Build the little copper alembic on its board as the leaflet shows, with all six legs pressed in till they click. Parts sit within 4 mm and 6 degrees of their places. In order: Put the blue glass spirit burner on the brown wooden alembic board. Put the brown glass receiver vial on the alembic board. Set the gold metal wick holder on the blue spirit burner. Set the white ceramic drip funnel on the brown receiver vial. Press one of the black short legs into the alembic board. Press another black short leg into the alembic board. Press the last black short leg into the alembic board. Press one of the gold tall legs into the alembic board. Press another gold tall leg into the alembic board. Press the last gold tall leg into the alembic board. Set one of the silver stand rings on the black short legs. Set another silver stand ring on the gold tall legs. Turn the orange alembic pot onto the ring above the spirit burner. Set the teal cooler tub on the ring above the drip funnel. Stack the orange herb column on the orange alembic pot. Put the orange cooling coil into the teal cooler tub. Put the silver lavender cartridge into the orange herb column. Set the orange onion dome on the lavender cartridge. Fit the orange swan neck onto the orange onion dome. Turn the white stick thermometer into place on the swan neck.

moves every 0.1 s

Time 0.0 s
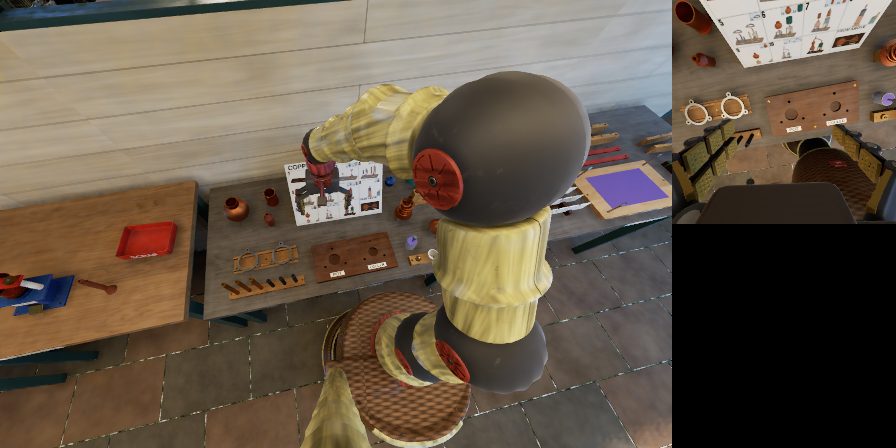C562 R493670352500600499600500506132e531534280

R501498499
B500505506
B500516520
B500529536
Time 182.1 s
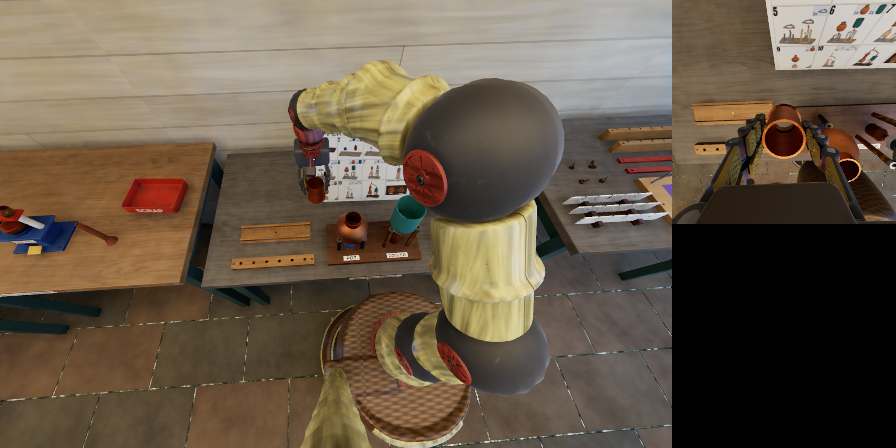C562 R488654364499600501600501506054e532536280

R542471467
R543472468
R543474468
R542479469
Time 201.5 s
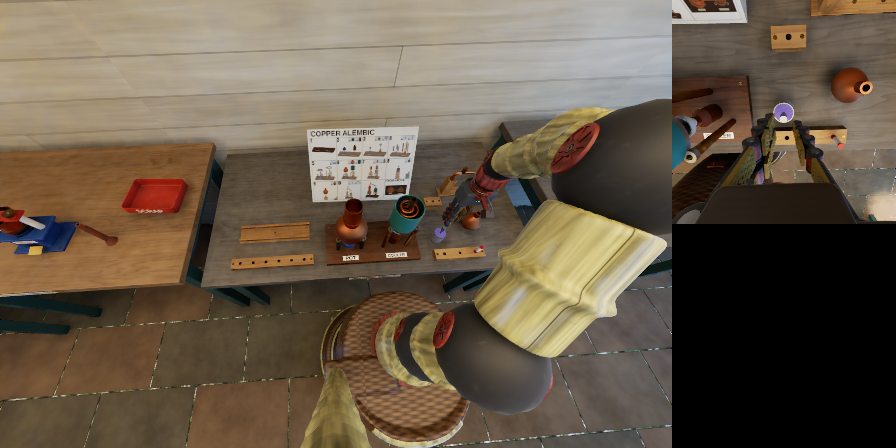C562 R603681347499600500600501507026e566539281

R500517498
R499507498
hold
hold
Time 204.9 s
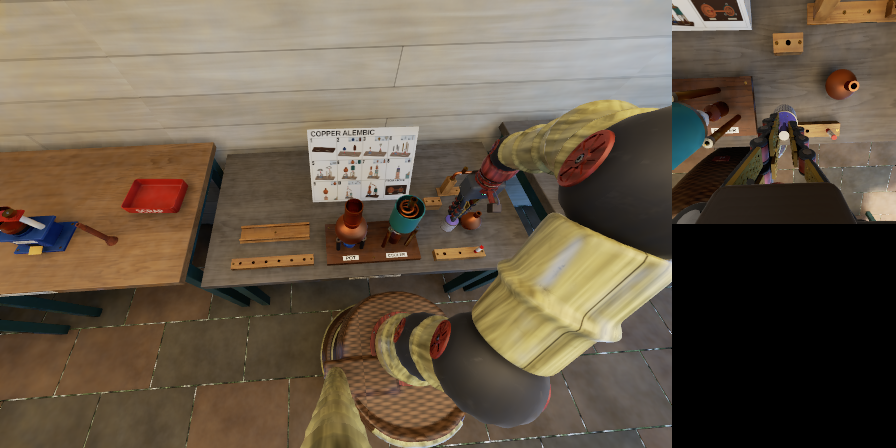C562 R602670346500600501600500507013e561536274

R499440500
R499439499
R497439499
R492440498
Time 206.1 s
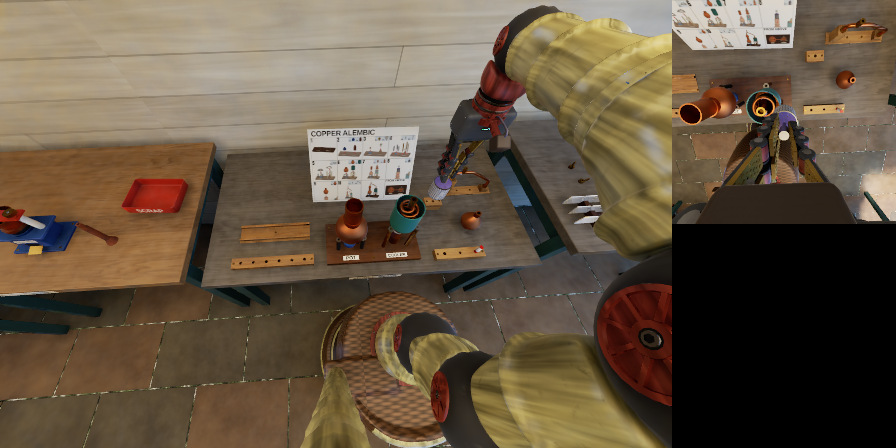C562 R569614345501600500600499506013e547527245

R441495495
R441496496
R441496496
R441496495
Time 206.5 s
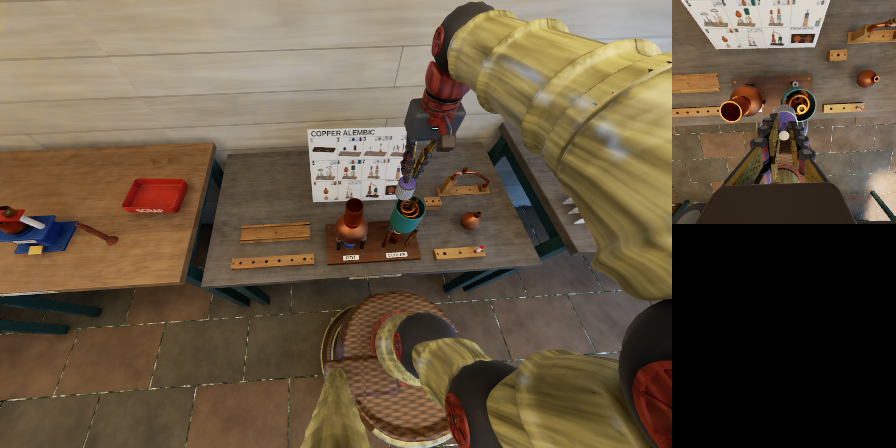C562 R545613344501600500600499506013e548527240

R441497495
R441500495
R444505495
R453513496
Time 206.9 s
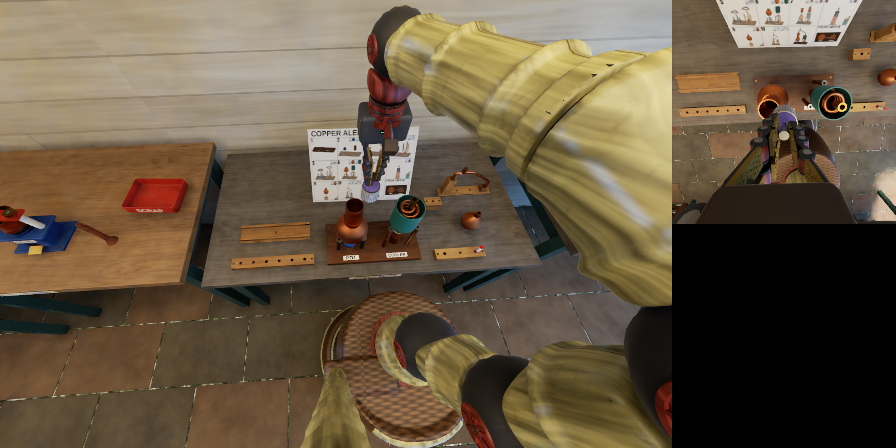C562 R522614342501600500600499506013e550527242

R465519497
R481520498
R493517499
R500509499
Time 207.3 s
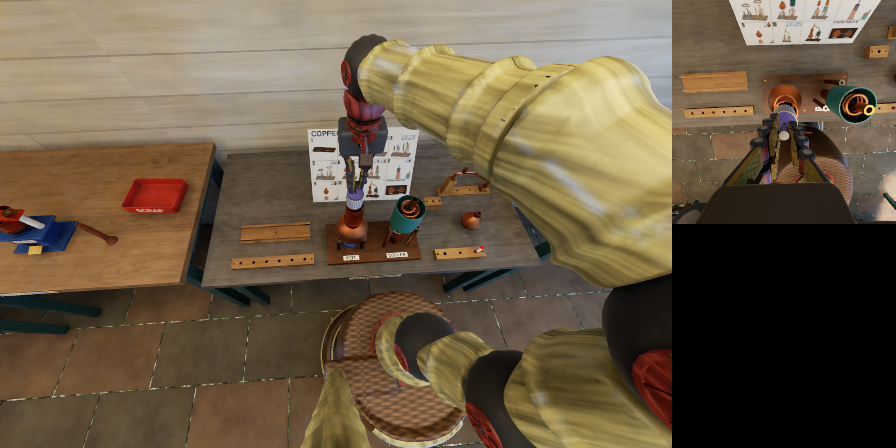C562 R515622342500600500600500506013e549527246

hold
hold
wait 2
R501499499
R502499499
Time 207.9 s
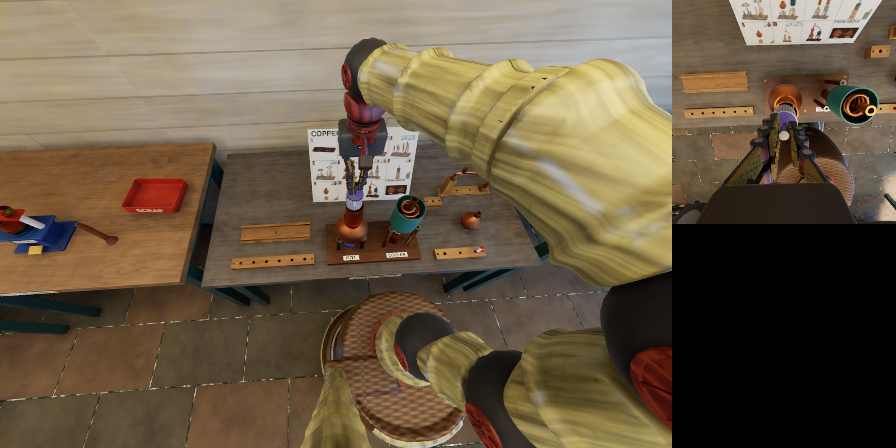C562 R515622342500600500600500506013e549527246

R503499499
hold
hold
hold
R501500498
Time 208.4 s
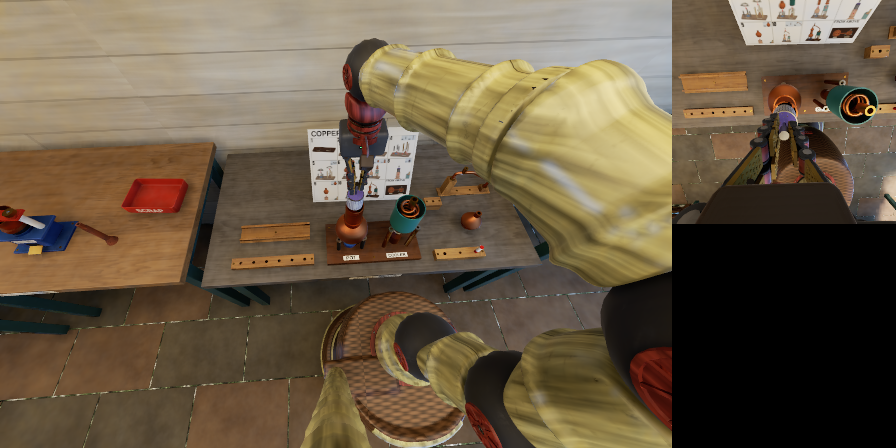C562 R515623342500600500600500506013e549528246

R503502498501500501500
R504503499
R503502499501500501500
R501502499
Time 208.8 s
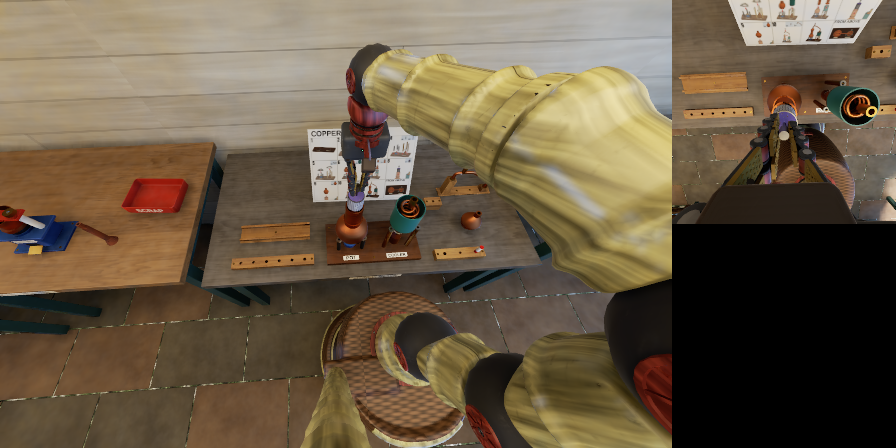C562 R516624342499600501600501506013e549528245

R501503499
R501503499
R501503499
R501503499
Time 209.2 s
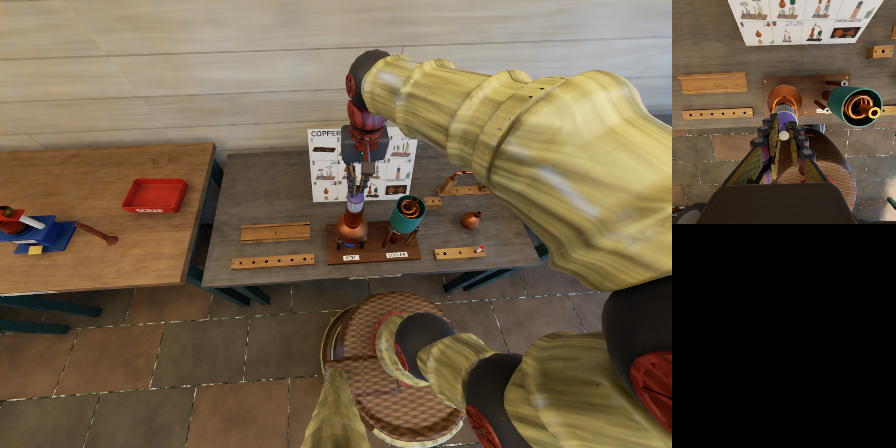C562 R516626342499600501600501506013e549528246

hold
hold
hold
hold
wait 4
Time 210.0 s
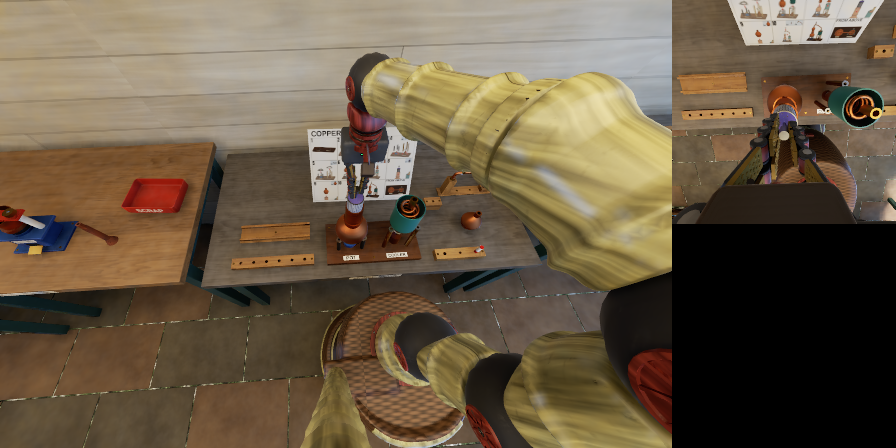C562 R516627342499600501600501506013e549528246

R502508499
R502519499
R501527499
R501527499
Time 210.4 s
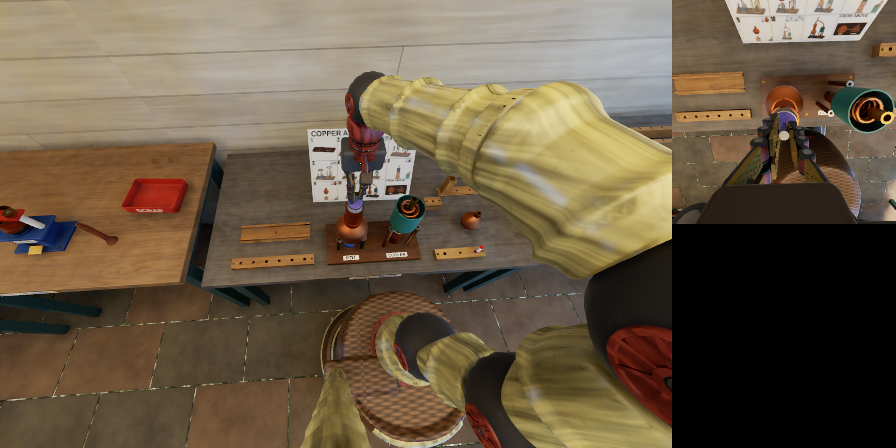C562 R516635342499600501600501506013e548528248

R501521499
R501514498
R501510498
R501508499
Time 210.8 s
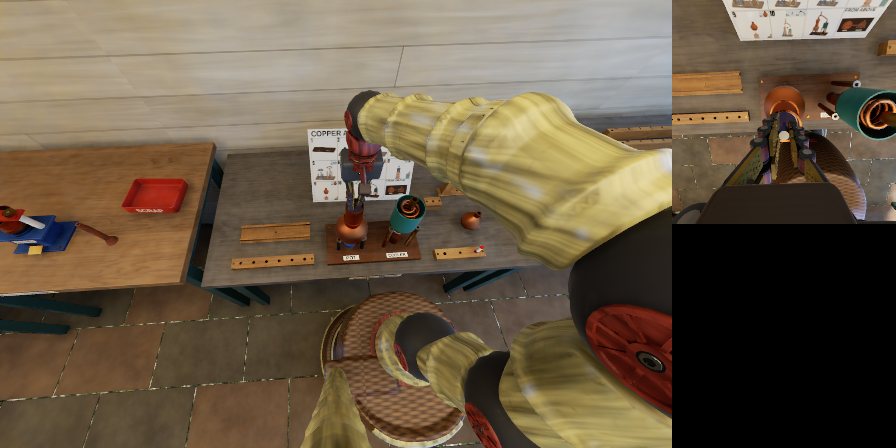C562 R516642342499600501600501506013e547529250

R501504499
hold
hold
R502499499500500501511
hold
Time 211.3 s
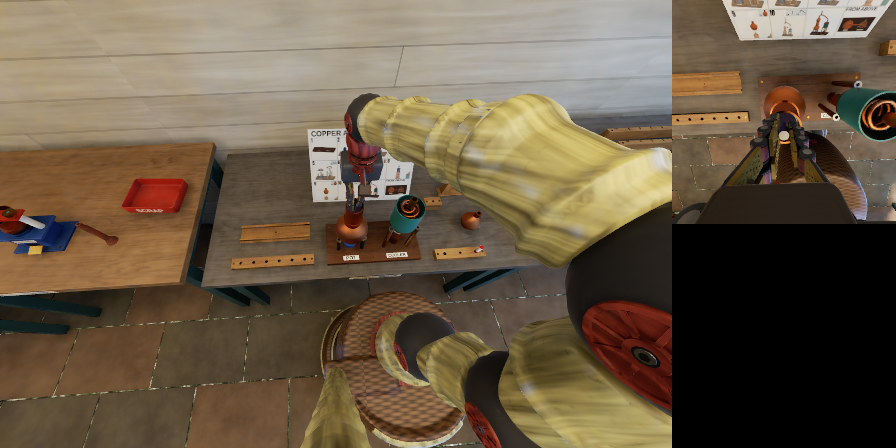C562 R516642342499600501600501506013e547529251

hold
hold
R501499499
hold
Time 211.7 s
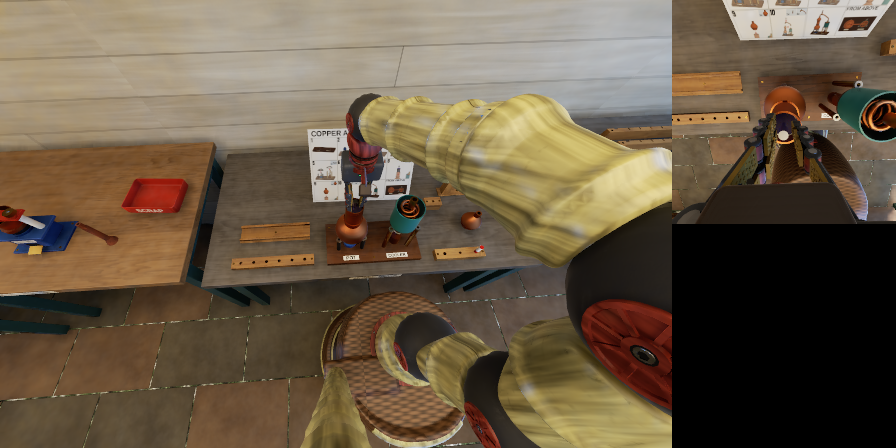C562 R516643342498600501600502506024e547529251

hold
hold
R501494499
R501485499
R504474500500500500511
